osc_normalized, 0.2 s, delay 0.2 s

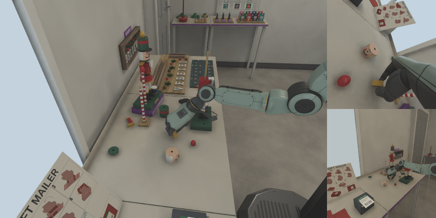R 705 -62 43, 28 -28 -92, 71 70 0, 4, tips 19 39 148, 21 73 150, 8 52 82, -13 48 73. Base. Camera 581 654 739, 19 -77 -61, -98 -21 -3

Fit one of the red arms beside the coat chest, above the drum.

[0.001, -0.001, 0.086, 0.037, 0.028, -0.024, 1.00, 0.000, 0.000, 0.000, 0.000, 0.000, 0.000, 0.000, 0.000, -0.015, 0.000, 0.002, -0.012, 0.000, 0.000, 0.000]
